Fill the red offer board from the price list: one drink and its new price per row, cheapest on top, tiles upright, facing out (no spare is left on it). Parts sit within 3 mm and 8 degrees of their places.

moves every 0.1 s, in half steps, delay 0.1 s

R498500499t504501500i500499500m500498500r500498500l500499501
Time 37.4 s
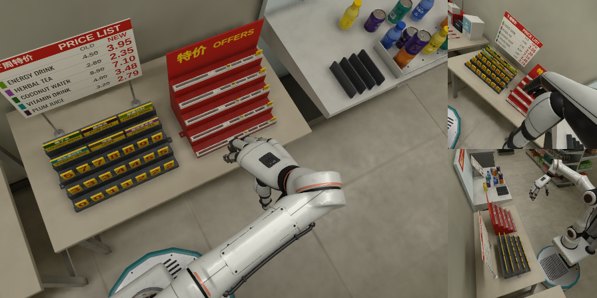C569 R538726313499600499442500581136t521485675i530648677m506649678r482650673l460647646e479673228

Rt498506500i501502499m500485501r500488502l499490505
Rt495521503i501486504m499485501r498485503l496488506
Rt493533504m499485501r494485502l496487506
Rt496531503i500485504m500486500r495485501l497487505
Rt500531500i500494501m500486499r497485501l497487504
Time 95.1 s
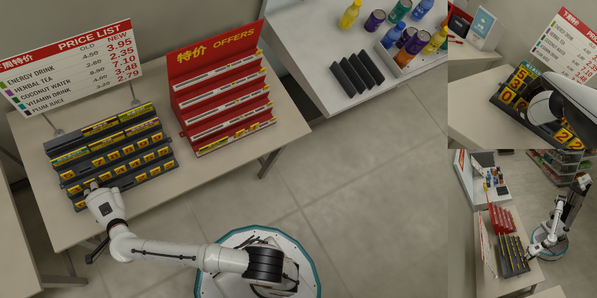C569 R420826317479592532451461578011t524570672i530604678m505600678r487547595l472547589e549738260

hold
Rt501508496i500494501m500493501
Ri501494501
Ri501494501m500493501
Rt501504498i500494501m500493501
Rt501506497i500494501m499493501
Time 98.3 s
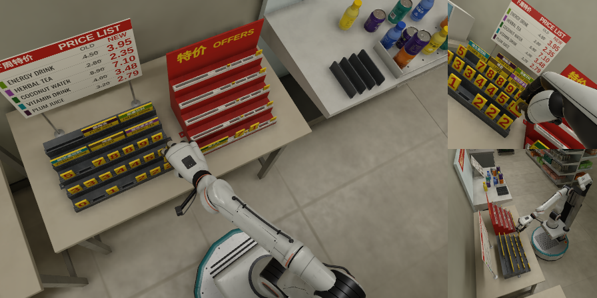C569 R485804351477592531446462575000t526576670i531597682m504592683r487547595l472547589e596735241

R550496535503500499500
R549498532
R549498532501498498500
R551496533
R551496533
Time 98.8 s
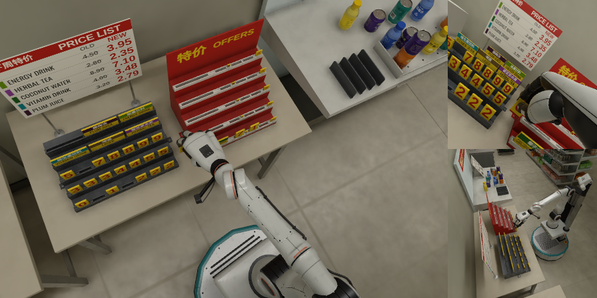C569 R498803361477592531445461574000t526576670i531597682m504592683r487547595l472547589e594735237

R554498532
R555498533
R568498539501498498500
R580496542
R591494545501498498500
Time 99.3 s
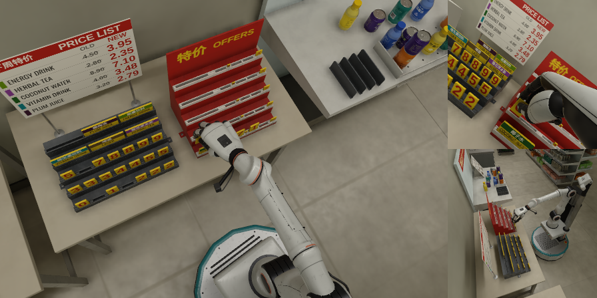C569 R513802370477592531444461574000t526576670i531597682m504592683r487547595l472547589e589735235

R599494549501498498500
R599496549501498498500
R603496548501498498500
R603498548
R601500548
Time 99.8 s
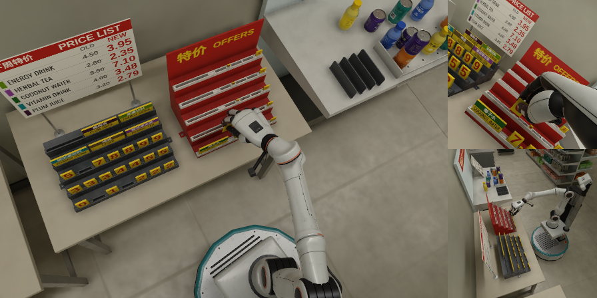C569 R539801383476592531443461572000t526576670i531597682m504592683r487547595l472547589e581734241

R603504548499498497500
R601508548
R596514545
R585520540501500498500
R570530530
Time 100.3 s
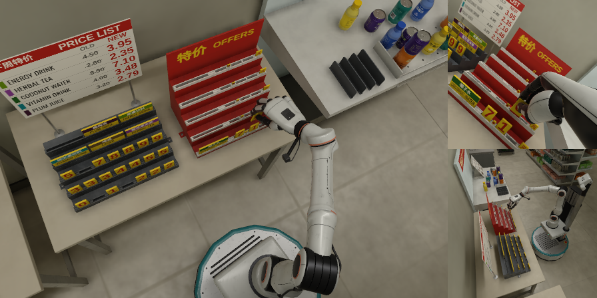C569 R566802395475592530442461571000t526576670i531597682m504592683r487547595l472547589e582732258

R549538518499500497500
R522546506
R500552496
R491546491
R494532493
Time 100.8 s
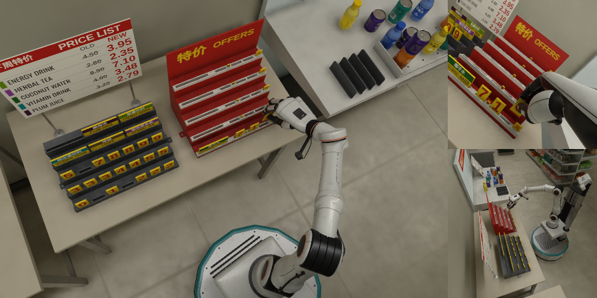C569 R577813400475592530441461571000t526576670i531597682m504592683r487547595l472547589e585733267

R499522497
R498516499
R498510499
hold
R501500498
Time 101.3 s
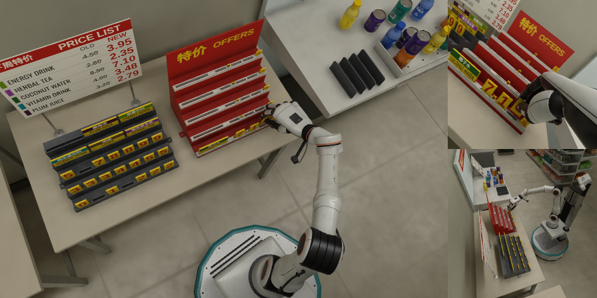C569 R576819399476592530441461571000t526576670i531597682m504592683r487547595l472547589e585734269

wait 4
R498500499
R496500498
hold
hold
hold
R500500500497500501500
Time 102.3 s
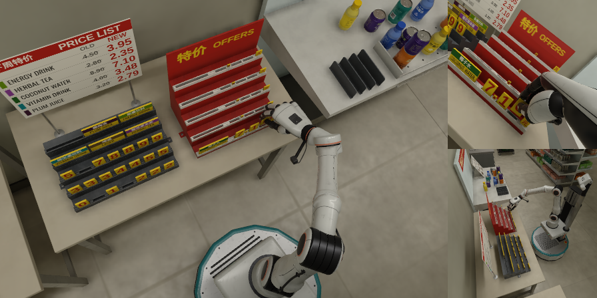C569 R576820399476592530441461571000t526576670i531597682m504592683r487547595l472547589e585733268

R500502500491504500500
R500504500491504500500
R498506499
R499510497
R499510497
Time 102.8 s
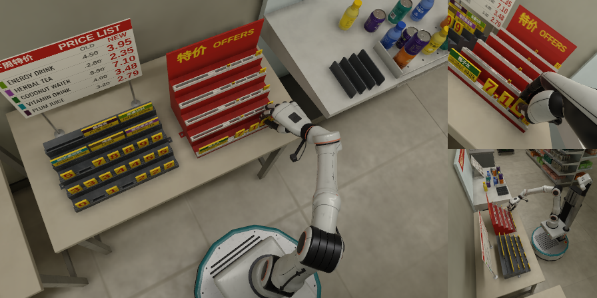C569 R576821399476594526442465574000t526576670i531597682m504592683r487547595l472547589e585734270

R501510498
R500510500
R500510500
R500510500
R501510498
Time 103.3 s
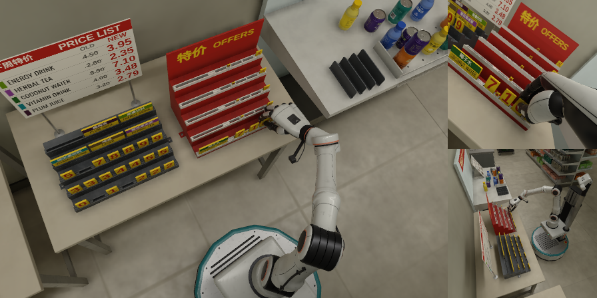C569 R576824399476593526442465574000t526576670i531597682m504592683r487547595l472547589e586734271

hold
hold
hold
Rt497489503i500503500m500506500
Rt497485503i500505500m500509500
Rt497485503i500506500m500509500
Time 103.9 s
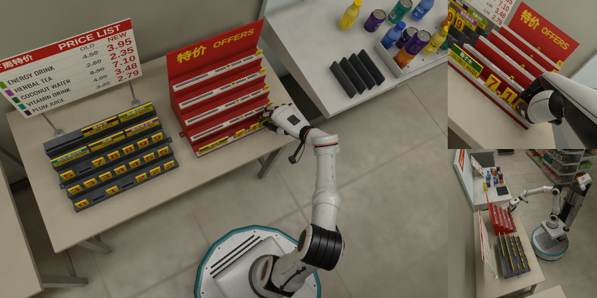C569 R576825399476593526442464573000t525575670i531598682m504593683r487547595l472547589e586734271

Rt499495501i500504499m500504499
Rt501504499i499504499m501501498
Rt502507499i499504499m501501498
Rt501506499i499503499m501501498
Rm500500498
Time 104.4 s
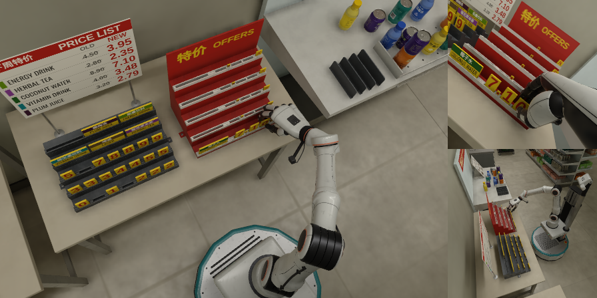C569 R576825399476593526442465574016t523566672i531605681m505601681r487547595l472547589e586734271

Ri499500499m500499498
Ri500499499
Ri500498499m500500499
Ri500498499
hold
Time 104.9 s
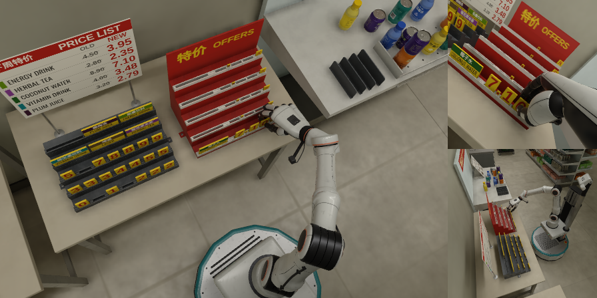C569 R576825399476594526442465574012t524569672i530605679m505600678r487547595l472547589e586734271

R498496499
R498482499
R499462497
R495450497
R486448496
R468450494
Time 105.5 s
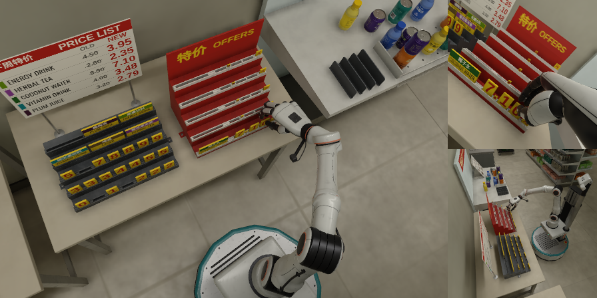C569 R575819399476593526442465574012t524569672i530604678m505600678r487547595l472547589e585733268

R451450492
R432448490502502501500
R419450489
R409454486502502501500
R405456486502502501500
